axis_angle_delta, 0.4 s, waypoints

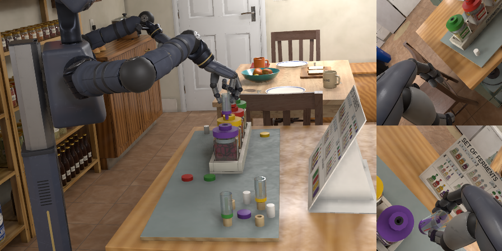R 504 -289 266, 0 0 -100, 99 -13 0, 23, tips 15 28 124, 24 67 125, 6 65 125, -10 42 56, -22 41 51. L 461 411 285, 1 0 -100, -76 64 -1, 56, tips 16 -11 124, 23 -82 126, 6 -82 125, -10 -40 66, -21 -39 59. Base. Camera 29 -1897 669, 20 94 -28, 97 -23 -8

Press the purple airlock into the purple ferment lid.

right position: 0.5 4.7 -1.8; rotation: 0.44 0.09 0.89 0.6; gripper: 0.9; thumb: 0.3 3.1 -1.3; index: -0.3 -1.7 -0.6; middle: 0.0 -1.5 -0.7; ring: 0.0 0.0 0.0; little: 0.1 -0.1 0.1
left position: 0.0 0.0 0.0; rotation: 0.64 0.76 -0.10 0.4; gripper: 5.6; thumb: 0.1 0.0 0.0; index: -0.1 -0.1 0.0; middle: 0.0 0.0 0.0; ring: 0.0 0.0 0.0; little: 0.0 0.0 0.0
base: 0.0 0.0 0.0
